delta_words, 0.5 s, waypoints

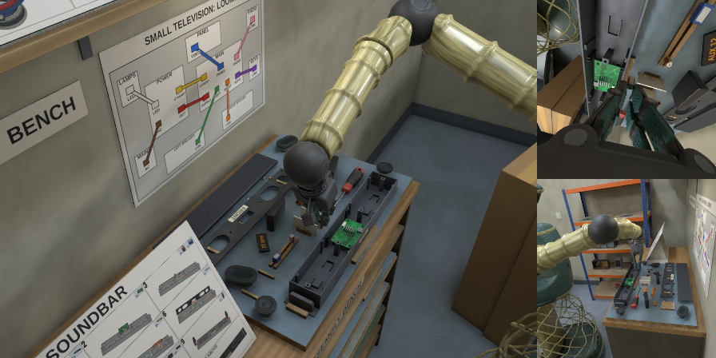R 121 770 841, 23 89 38, -85 0 52, 11. Base. Camera 897, 0 62 78, 100 1 0

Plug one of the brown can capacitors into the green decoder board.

R right 52 down 1 away 12 tipaway 0 close 4 B500500500
